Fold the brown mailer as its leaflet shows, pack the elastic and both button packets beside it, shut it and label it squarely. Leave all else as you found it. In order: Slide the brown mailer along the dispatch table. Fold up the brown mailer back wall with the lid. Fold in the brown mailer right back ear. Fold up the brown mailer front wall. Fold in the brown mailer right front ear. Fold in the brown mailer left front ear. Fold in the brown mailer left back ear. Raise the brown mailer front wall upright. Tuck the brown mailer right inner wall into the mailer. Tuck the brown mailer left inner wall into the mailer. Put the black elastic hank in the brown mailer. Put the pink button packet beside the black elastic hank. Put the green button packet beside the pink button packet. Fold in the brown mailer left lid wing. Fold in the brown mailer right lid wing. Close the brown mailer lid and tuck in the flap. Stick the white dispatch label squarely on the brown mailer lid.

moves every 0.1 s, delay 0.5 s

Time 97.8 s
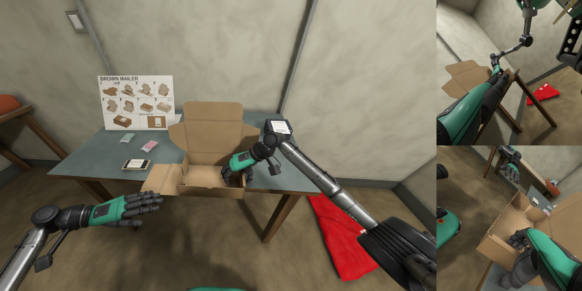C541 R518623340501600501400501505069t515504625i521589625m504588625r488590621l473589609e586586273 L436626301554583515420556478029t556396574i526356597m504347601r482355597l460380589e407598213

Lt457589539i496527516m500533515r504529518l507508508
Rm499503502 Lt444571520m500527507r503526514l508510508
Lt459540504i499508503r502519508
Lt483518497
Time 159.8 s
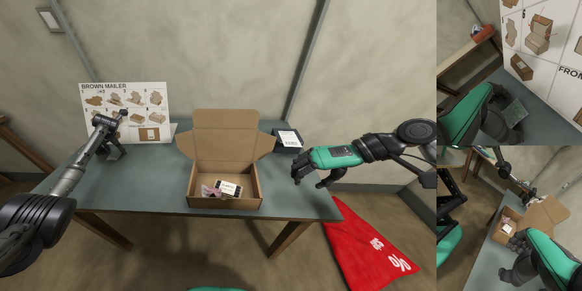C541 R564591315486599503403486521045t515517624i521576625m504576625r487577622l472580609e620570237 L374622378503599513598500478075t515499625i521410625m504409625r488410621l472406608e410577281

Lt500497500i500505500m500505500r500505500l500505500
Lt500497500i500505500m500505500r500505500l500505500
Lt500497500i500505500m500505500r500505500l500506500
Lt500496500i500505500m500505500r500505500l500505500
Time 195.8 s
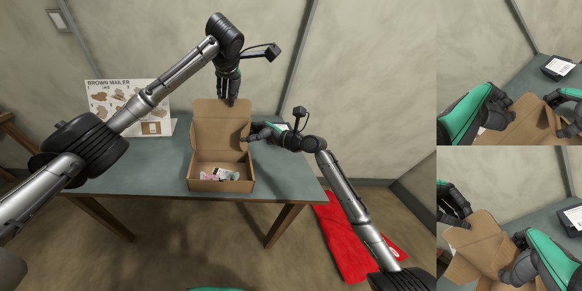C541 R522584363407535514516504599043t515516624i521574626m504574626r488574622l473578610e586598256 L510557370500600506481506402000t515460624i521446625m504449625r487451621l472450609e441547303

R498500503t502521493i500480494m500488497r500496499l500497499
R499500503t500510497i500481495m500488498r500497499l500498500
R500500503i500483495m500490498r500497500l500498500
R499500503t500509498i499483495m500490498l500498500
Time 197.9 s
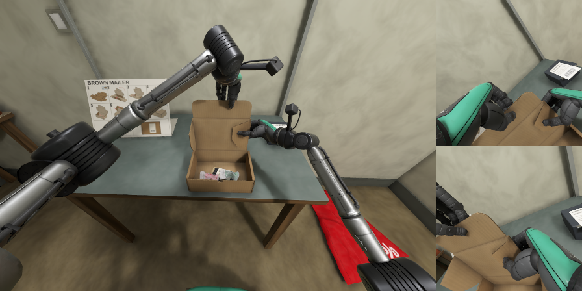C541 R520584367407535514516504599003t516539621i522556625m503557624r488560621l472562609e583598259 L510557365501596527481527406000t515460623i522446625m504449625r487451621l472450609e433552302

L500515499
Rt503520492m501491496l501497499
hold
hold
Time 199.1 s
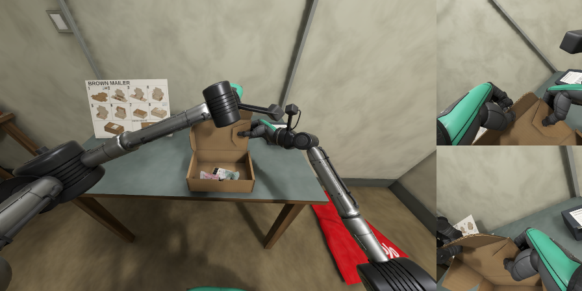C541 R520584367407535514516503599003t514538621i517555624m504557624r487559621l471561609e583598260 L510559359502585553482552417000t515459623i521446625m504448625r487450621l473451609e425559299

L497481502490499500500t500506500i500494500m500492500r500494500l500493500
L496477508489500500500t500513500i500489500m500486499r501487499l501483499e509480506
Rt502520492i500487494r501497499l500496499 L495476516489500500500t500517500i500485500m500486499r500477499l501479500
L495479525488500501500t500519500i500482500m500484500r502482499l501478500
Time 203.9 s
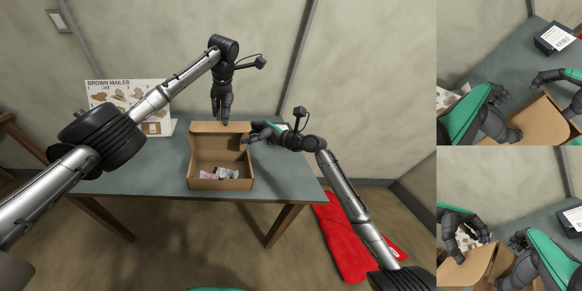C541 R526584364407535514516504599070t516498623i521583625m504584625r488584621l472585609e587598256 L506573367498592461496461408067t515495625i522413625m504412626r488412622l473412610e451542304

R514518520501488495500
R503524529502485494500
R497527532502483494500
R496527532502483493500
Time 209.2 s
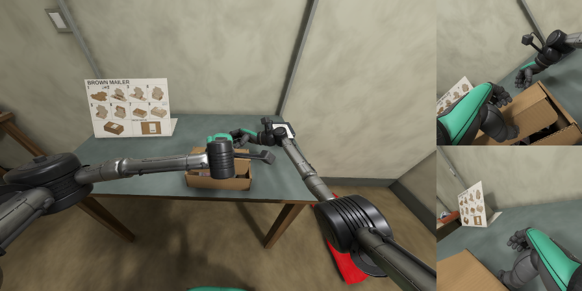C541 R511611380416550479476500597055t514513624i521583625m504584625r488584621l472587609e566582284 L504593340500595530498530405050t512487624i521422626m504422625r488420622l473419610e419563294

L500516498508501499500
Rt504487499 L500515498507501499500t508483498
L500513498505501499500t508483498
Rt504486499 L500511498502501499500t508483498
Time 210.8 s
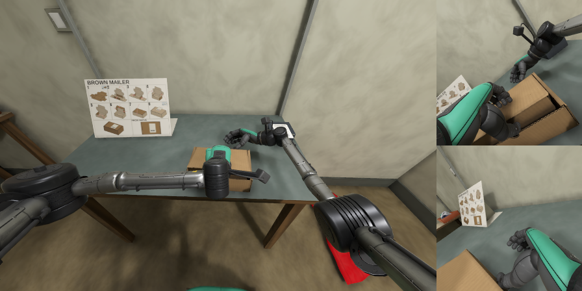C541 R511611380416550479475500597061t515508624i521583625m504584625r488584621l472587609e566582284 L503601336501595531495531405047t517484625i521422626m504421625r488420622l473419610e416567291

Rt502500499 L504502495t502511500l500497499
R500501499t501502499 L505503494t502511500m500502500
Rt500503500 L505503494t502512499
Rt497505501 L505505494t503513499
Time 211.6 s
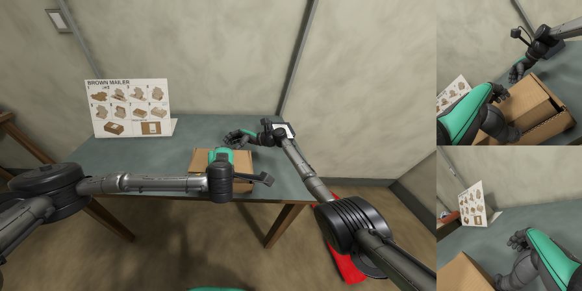C541 R510612380416550479476500597063t519505623i521583625m504584625r488584621l472587609e566583283 L506602333501595531495531405074t514494625i521405625m504405625r488406622l472404606e419567292

L502517494t508517497
L502519494t509519497i501502500m501504500
L502523495499501500500t509520497
L502525495t510523497i501503500m501506501
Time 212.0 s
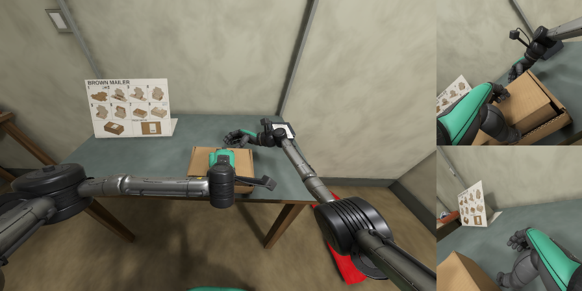C541 R511612380416550479476500597059t515509624i521583625m504584625r488584621l472587609e566583283 L506602332502595533495533406075t513494625i521405625m503404625r488406622l472404606e419568292

L502529495499500501500t510525497i500504501m501507502
L502530496499500501500t511527496
R501502502 L501501503500500500500t511530494i500505501m502509502
L501497503t510532492i500505501m502510502
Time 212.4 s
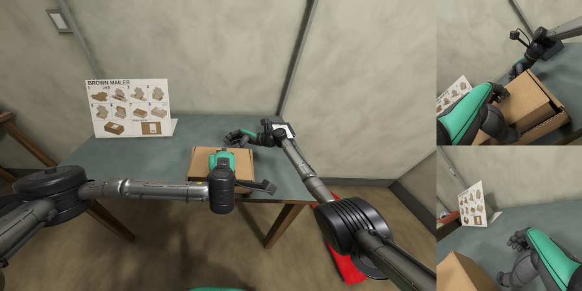C541 R511612380416550479476500597059t515509624i521583625m504584625r488584621l472587609e567583284 L506602331502594535495535406074t513492625i521404625m503402624r488406622l472404607e419569292

Li500501500m500501500
Lt501503498i500498499m499497499
Lt500498500m499496499
R500500500 Lt498493502i500498500
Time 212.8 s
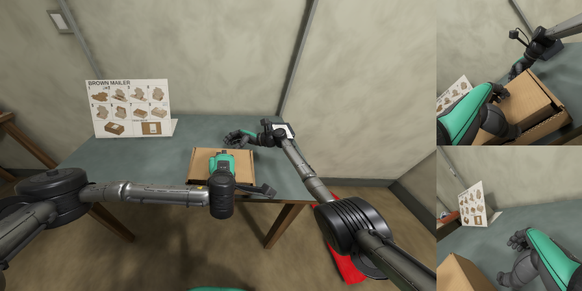C541 R510612380416550479476500597059t515509624i521583625m504584625r488584621l472587609e566583283 L506605330502594534495534406085t520508624i521407626m504407626r488406622l472404607e419570291

Lt497491502
Lt496488502m500499500
Lt496491501
Lt497494501
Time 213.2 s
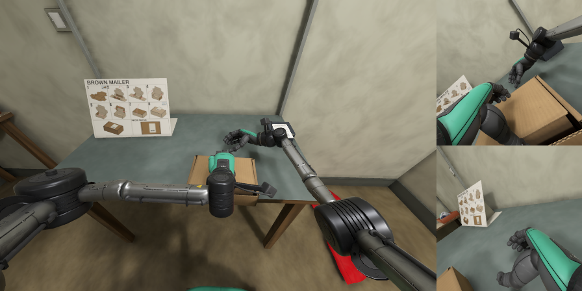C541 R511612380416550479476500597059t515509624i521583625m504584625r488584621l472587609e566583283 L506603331502593536496536407096t523520619i521407625m504407625r488406622l472404607e419570291

Lt497496501
hold
Lt499497501
Lt499497501
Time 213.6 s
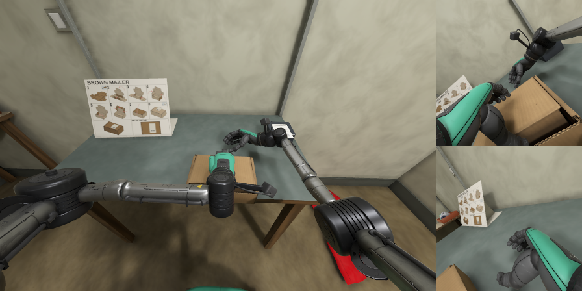C541 R510612380416550479476500597059t515509624i521583625m504584625r488584621l472587609e566583283 L506603331502593536496536407088t519509621i521406626m504406625r488406622l472404607e419570291

Lt497496500
Lt496496500
hold
Lt497497500
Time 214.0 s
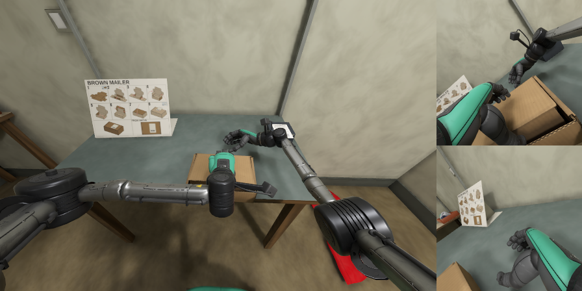C541 R510612380416550479476500597059t515509624i521583625m504584625r488584621l472587609e566583283 L506603331502593535496536407085t518506622i521406626m504406625r488406622l472404607e419570291

hold
Lt497497500
Lt498497501
Lt498497501
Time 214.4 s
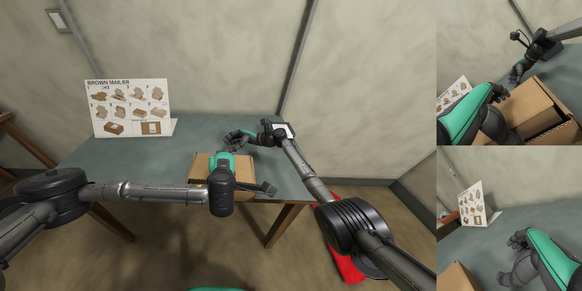C541 R510612380416550479476500597059t515509624i521583625m504584625r488584621l472587609e566583283 L506603331502593535496536407082t516503623i521406626m504406625r488406622l472404607e419570291

Lt499497501
hold
Lt499497500
hold
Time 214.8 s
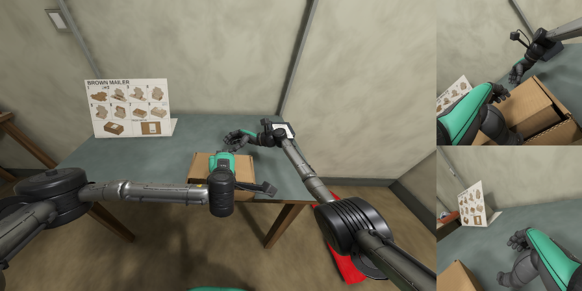C541 R510612380416550479476500597059t515509624i521583625m504584625r488584621l472587609e566583283 L506603331502593535496536407079t514500623i521406626m504406625r488406622l472404607e419570291

hold
Lt500498501
Lt500499501
hold
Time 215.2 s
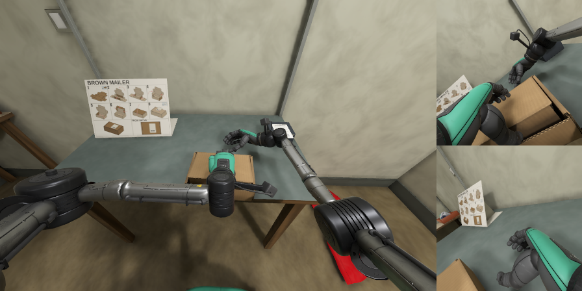C541 R510612380416550479476500597059t515509624i521583625m504584625r488584621l472587609e566583283 L506603331502593535496536407078t514499624i521406626m504406625r488406622l472404607e419570291

Lt501499500
Lt501500500
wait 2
L500500500t501501500
L500498501500500500500
L500497501497500501500t501501500
L500497502494500501500
L501497503490500501500t501501501
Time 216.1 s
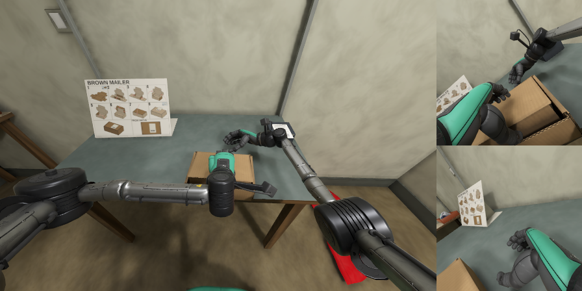C541 R511612380416550479476500597059t515509624i521583625m504584625r488584621l472587609e566583283 L506603331502593535496536407077t514498624i521406626m504406625r488406622l472404607e419570291

L501497504489500501500e504493504
L501498503492500500500
L500499501497500500500
Lt500498500
hold
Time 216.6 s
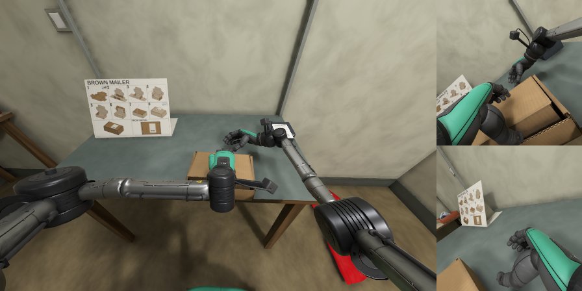C541 R510612380416550479476500597059t515509624i521583625m504584625r488584621l472587609e566583283 L506602331501595530495530405079t515500624i521406626m504406625r488406622l472404607e419569292

hold
L500497498
L500495495
L500495492
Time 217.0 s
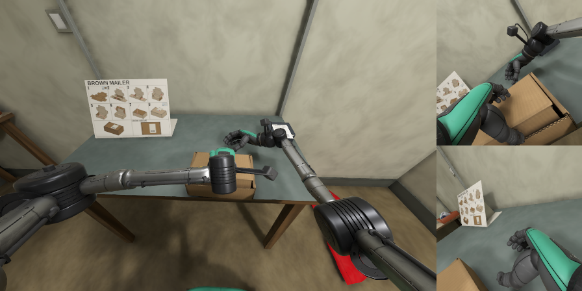C541 R511612380416550479476500597059t515509624i521583625m504584625r488584621l472587609e566583283 L506602332501598521495521402080t516501625i521406626m504406625r488406622l472404607e420568292

L499497490t499500500
L499499489
L499500489
L499500493
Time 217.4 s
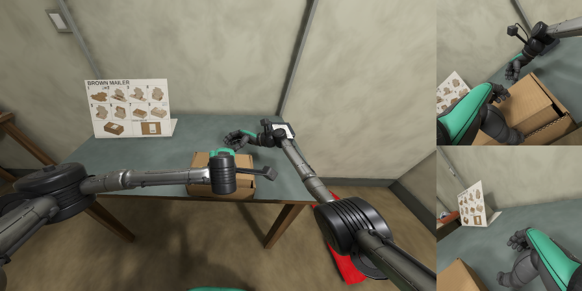C541 R510612380416550479476500597059t515509624i521583625m504584625r488584621l472587609e566583283 L506601331501598521495521402079t516500625i521406626m504406625r488406622l472404607e420568292

L499500497
hold
hold
L500506499507501499500
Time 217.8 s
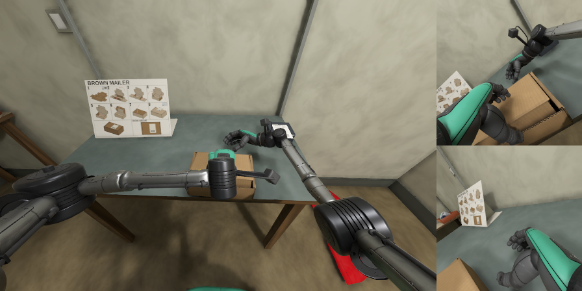C541 R511612380416550479476500597059t515509624i521583625m504584625r488584621l472587609e566583283 L506600327501598521495521402079t515500625i521406626m504406625r488406622l472404607e420568292

L499513498515502499500
L498516497518503499500
L499513499516503499500e493504495
L500508504509502499500e496500498
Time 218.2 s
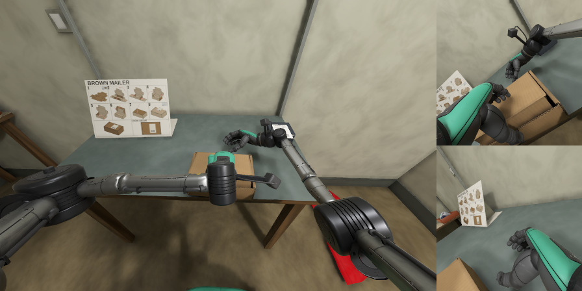C541 R511612380416550479476500597059t515509624i521583625m504584625r488584621l472587609e566583283 L506600326501598521495521402079t515500625i521406626m504406625r488406622l472404607e419569292

L500504511e498498501
L501502514500500500500
L501502514
L501501513r500501500l500502501
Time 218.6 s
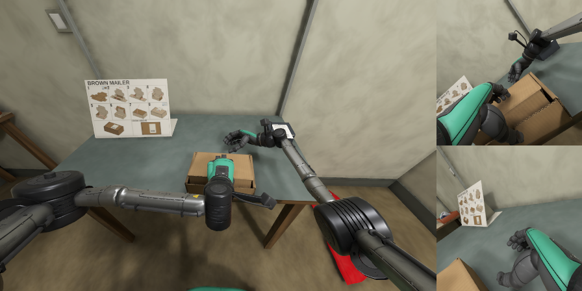C541 R511612380416550479476500597059t515509624i521583625m504584625r488584621l472587609e566583283 L505605326503591541493541409079t515500625i521406626m504406625r488406622l472404607e417571289

L501502513t500495500i500503500m500502500r500505500l500505502
L501504510498500500500t500493500i500504500
L500506505497500500500m500503500
L500506501496500500500t501494500i500505500m500504500r500503500l500503501
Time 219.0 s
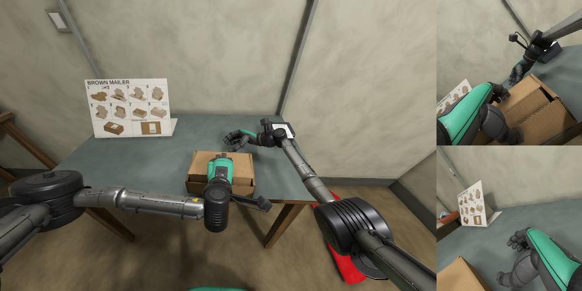C541 R510612380416550479476500597059t515509624i521583625m504584625r488584621l472587609e566583283 L506606331504590544492544411080t515501625i521405625m504406625r488406622l472404607e417570290

L499506500496500501500t501496500m500504500r500504500l500504501
L500506500497500501500r500504500l500504501
L500506500498500500500t500499500
L500505500i500501500
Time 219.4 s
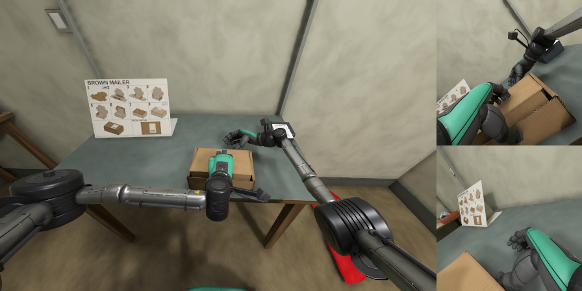C541 R511612380416550479476500597059t515510624i521583625m504584625r488584621l472587609e566583283 L506607335504591542492542410074t515497625i521408625m504407625r488410622l473409608e417570290

L499503500499500500500t500501500
hold
Lt500499500i500502500m500504500r500502500l500501500
Lt500499500l500502500
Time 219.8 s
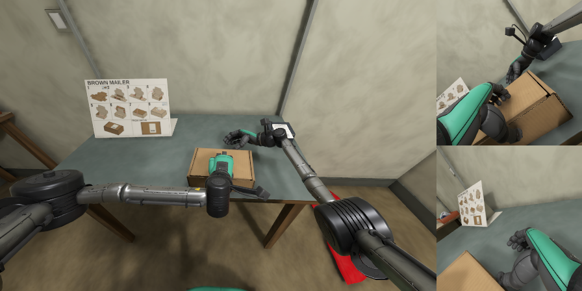C541 R511612380416550479476500597059t515510624i521583625m504584625r488584621l472587609e566583283 L506609334503592538492539408070t515494624i521410625m504409625r488415622l473413610e417570290

hold
R502499501t500503500i500497500m500497500r500497500l500497500 L500501499t500498500
R513495503500501500500t500509500i500491500m500492500r500492500l500492500 L500498495t500493500i500504500m500505500
R526490505500503500500t500502500i500499500m500499500r500494500l500494500 L499493492
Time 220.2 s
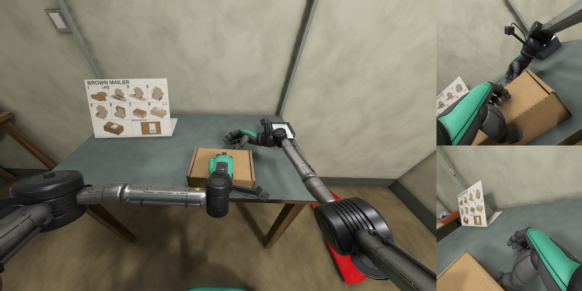C541 R510612380416550479476500597059t515510624i521583625m504584625r488584621l472587609e566583283 L506609334503592538492538408070t515495624i521411625m504409625r488416622l473414610e417570290

R536486505500503500500t500510500i500496500m500498500r500494500l500495500 L499482492t500492500i500505500m500505500r500502500l500501500e499492503
R539483504500502500500t500501500m500498500r500498500l500498500 L500471494t500492500i500506500m500505500r500504500l500504500e500487506
R542478503t500504500i500495500m500495500r500496500l500496500 L503466498498502501500t500501500i500501500m500500501r500501500l500502500e501485507
R528484501t500503500i500495500m500495500r500497500 L503477500t500497500i500505500m500504500r500505500l500503500e501490505
R511493500m500495500 Lt500493500i500509500m500509500r500509500l500507500
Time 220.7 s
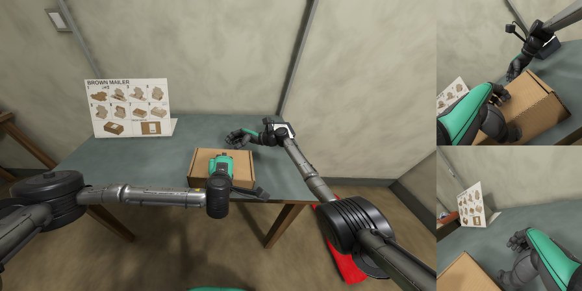C541 R516610381416550481478500598048t515515624i521578625m504579625r488578622l472580609e569583283 L506608333503593538492538408062t515490624i521414625m504413625r488417622l473415610e417570290

Rt500512498i500494499m500497499l500499500 Lt500489500i500512500m500512500r500512499l500510500
Rt500499500i501500500m500500501 Lt500490500i500511500m500512500r500506499l500510500
Rt500498500i500501500m500500501 Lt500498499i500501500m500501500r500502500l500503500
Lt501490498i500505499m500502499r500503500l500503500
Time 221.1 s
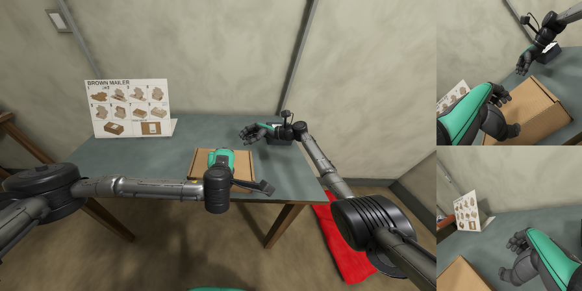C541 R531603383415550483480500598041t515519624i521574625m504575625r488574622l472576609e575579283 L506597332503593536490536407054t515486624i521418625m504416625r488420622l473418610e417566292

Lt500498500i500503500m500504500
Lt500498500i500502500m500502500
R506496500 L500496500499501500500t500492498i500505499m500504499
R514491499 L501489501499502501500t500501500i500499500m499500500
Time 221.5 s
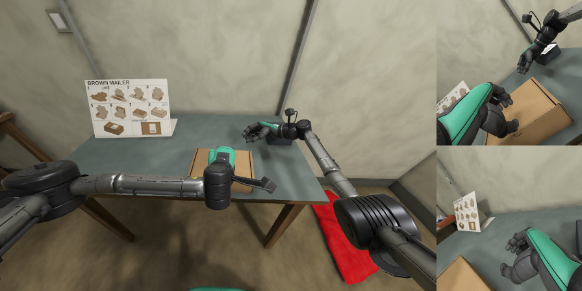C541 R531603383415550482480500598035t515522624i521571625m504573626r488573622l473575609e575579283 L506597332503593536490536407030t515475624i521431625m504429625r488430621l473429610e417566292

R522486499502502497500 L504479505496506503500t500496499i500502500m500502500
R524484499504505494500 L509470510493511505500t499506502i500498501m500501501
R521486498507507490500 L510466513491515505500t500498500i500501500m500501500
R514490497509509488500 L509466513491516505500t500504501i500499500e500475508
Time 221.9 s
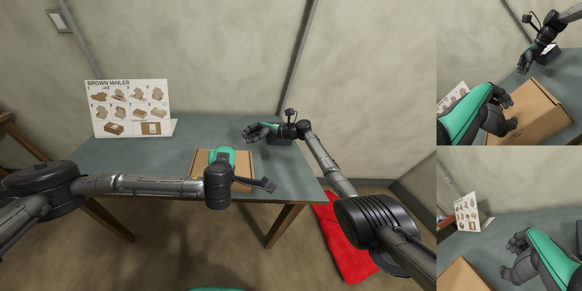C541 R531603383415550482479500598036t515521624i521572625m504573626r488573622l473575609e576579283 L506597332503593536489536407022t516470623i521434625m504431625r488433621l473431610e417565292

R509493495510509487500 L506470513491516505500i500499500e499476506
R506495494511509486500 L504474513491516504500
R506496493511509486500 L501478513492517503500
R505498493511509487500 L498482513492517503500
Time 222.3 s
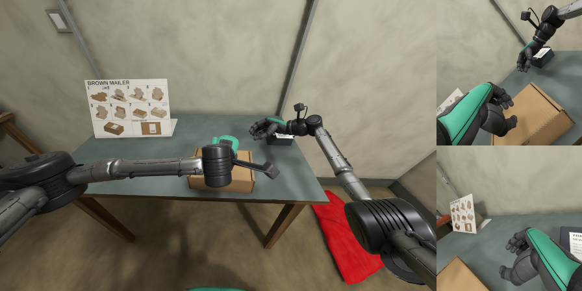C541 R541597383419557490485496599036t515521624i521572625m504573626r488573622l473575609e582581280 L509587335502596528474527407022t515471624i521434625m504433625r488433621l473431610e417559295

R506499492511509487500 L496485512492517502500
R506501492511509486500 L494489512493518502500
R508503491511509486500 L492493511493518501500
R510504491511508487500 L490497511493518501500
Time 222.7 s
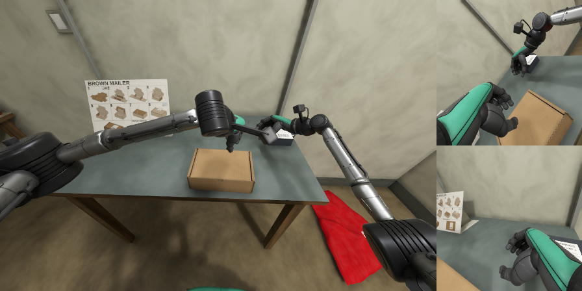C541 R545596381432572510497483598036t515521624i521572625m504573626r488573622l473575609e589586271 L511576340501599515452514414024t515473624i521433625m504433625r488433621l473431610e417551297

R512506491511508487500 L488501510494518500500
R514507492512508486500 L486505509495518500500
R517508492512509486500 L484508509495518500500
R520509492512509487500 L482512508495519500500
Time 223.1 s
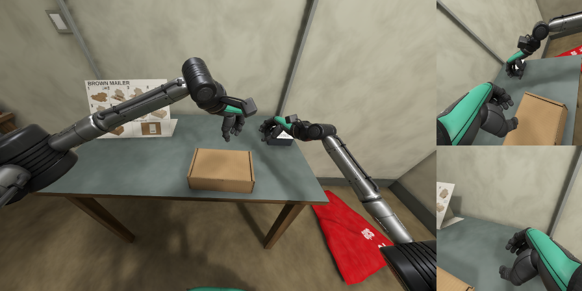C541 R548596379450581531504467594036t515521624i521572625m504573626r488573622l473575609e594589262 L509571345500600505431503428024t515473624i521433625m504433625r488433621l473431610e416548297

R524511492512508487500 L481516508496519499500
R528512492512508486500 L480519507497519499500e496507497
R532513493512508486500 L479522506497519499500
R535514494512508487500 L477524505498519499500
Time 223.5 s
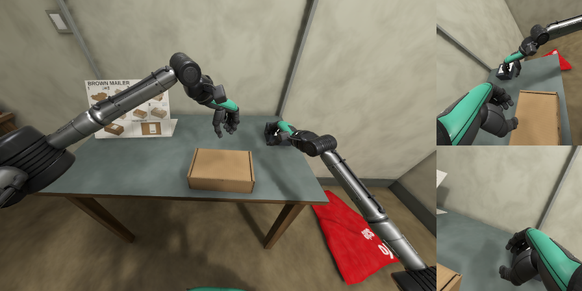C541 R555599376470582549507451587036t515521624i521572625m504573626r488573622l473575609e594594253 L503573348500600497415498448024t515473624i521433625m504433625r488433621l473431610e415550296

R530512501509507490500 L476528504499519499500
R518508511505504494500 L476530504500519499500
R508502520502502497500 L482524503500515499500
R503501523 L491512502
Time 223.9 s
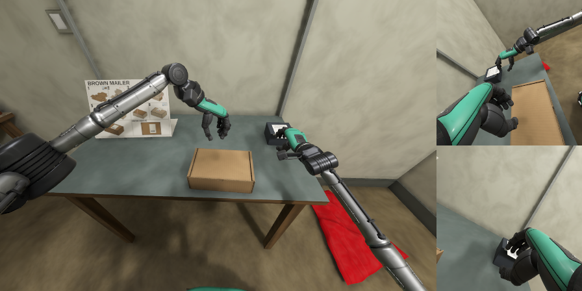C541 R567604373492575565505435576036t515521624i521572625m504573626r488573622l473575609e591600242 L495580351500600492404498473024t515473624i521433625m504433625r488433621l473431610e414553295

R501500517
R500499508
hold
hold
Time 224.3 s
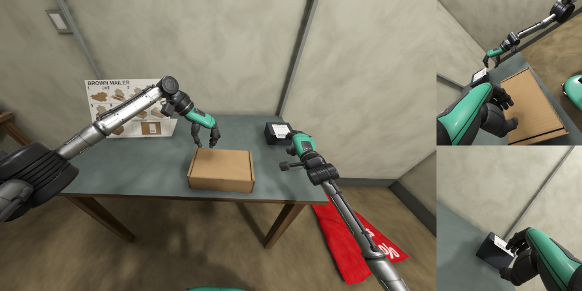C541 R576607377503570572503428570036t515521624i521572625m504573626r488573622l473575609e587602242 L486592353500600491400499498024t515473624i521433625m504433625r488433621l473431610e414557294

R500500500i500501500m500498499
R500501507t500504500i500496500m500494499r500495500l500495500
R501502514
R501502518m500495500r500495500l500495500
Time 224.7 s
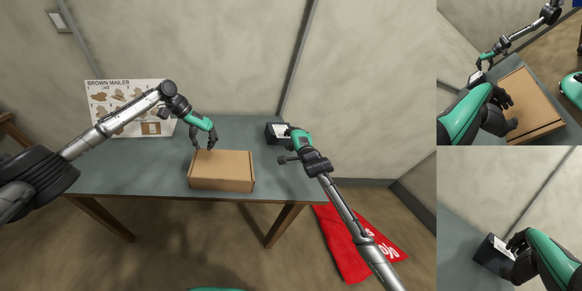C541 R576607382504570572503428570036t515521624i521572625m504573626r488573622l473575609e586602247 L485592353499600491400499499024t515473624i521433625m504433625r488433621l473431610e414558294

R501501517t500503500i500496500m500496500r500495500l500495500
R501501512t500503500m500496500r500495500l500495500
R501500507i500496500m500496500r500495500l500495500
Rt499503500i500496500m500496500r500495500l500495500
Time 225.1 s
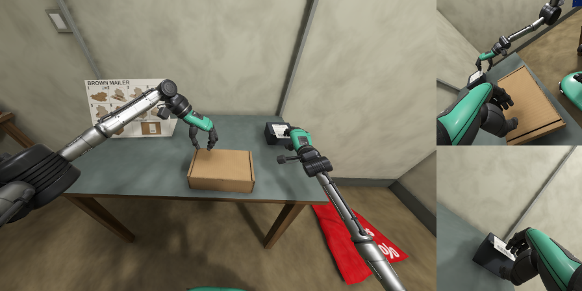C541 R576607385504570572503428570030t515524624i521569625m504568625r488569622l473571609e585601249 L485592353499600492400499499024t515473624i521433625m504433625r488433621l473431610e414558294

Rt499503500i500496500m500496500r500495500l500495500
Rt500504500i500496500m500496500r500495500l500495500
Rt500504500i500496500m500496500r500495500l500495500
Rt500504500i500496500m500501500r500495500l500495500
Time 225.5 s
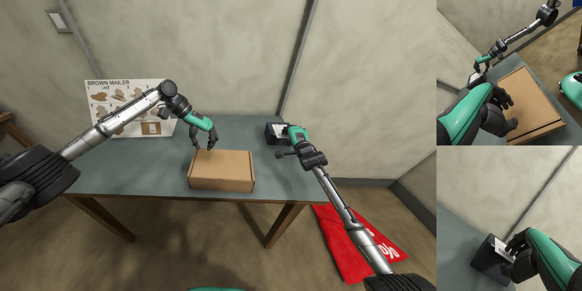C541 R577608390504570572503428570022t516527624i521565625m504563625r488563622l473565609e584599254 L485592353499600492400499499024t515473624i521433625m504433625r488433621l473431610e414558294

Rt500504500i500496500m500501500r500495500l500495500
Rt500504500i500496500r500495500l500495500
R500498499t500504500i500495500r500499500l500497500
R500496498t500505500i501500500r500500499
